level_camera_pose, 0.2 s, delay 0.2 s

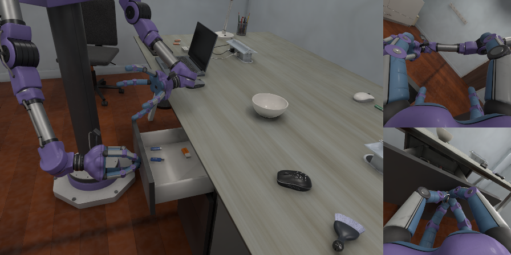R -169 678 776, 97 14 22, 17 30 -94, 0, tips 0 -12 174, 17 1 176, 5 6 176, -7 9 176. L -210 502 985, -80 5 -60, -4 -100 -3, 195, tips 0 110 179, 110 0 179, 0 -110 179, -110 0 179. Camera 756, 3 55 83, 100 -5 0
R458669444597514522517530406000t500500500i500500500m500500500r500500500 L448626496420505440496400497195t500500500i500500500m500500500r500500500

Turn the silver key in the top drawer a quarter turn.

R458669445597513522516535408000t500520485i465499474m495465469r536491470 L448626496421504439497400498195
